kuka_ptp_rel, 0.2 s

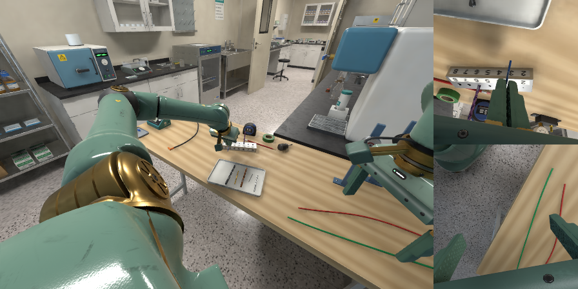R joints 120 -6 -97 74 -101 106 -110, 447 97 228, 0 0 -100, 43 90 0, 110. L joints 34 94 -42 101 79 -61 73, 462 601 75, 43 29 -85, -57 82 -1, 2. Torso joints 300. Camera 123 78 503, 38 72 -57, 88 -47 0

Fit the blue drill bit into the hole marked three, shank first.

R: PTP_REL {A1 -0.02, A2 -0.04, A3 -0.03, A4 -0.10, A5 0.00, A6 0.01, A7 -0.07}
L: PTP_REL {A1 -1.10, A2 0.64, A3 -2.80, A4 0.60, A5 -15.35, A6 7.79, A7 7.96}
L: GRIP(4.4)
